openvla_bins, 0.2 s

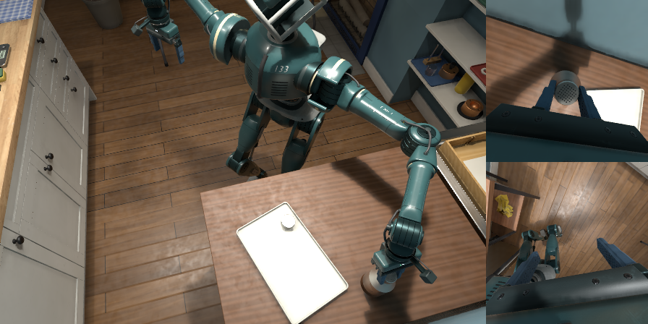R -265 -389 1110, 3 53 85, -80 -50 33, 110. L 412 322 876, 12 74 66, -95 27 -13, 41. Base. Camera 1918, -3 -53 -85

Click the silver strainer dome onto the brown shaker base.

128 128 128 128 128 128 255 128 130 131 128 128 128 73 128 128 128
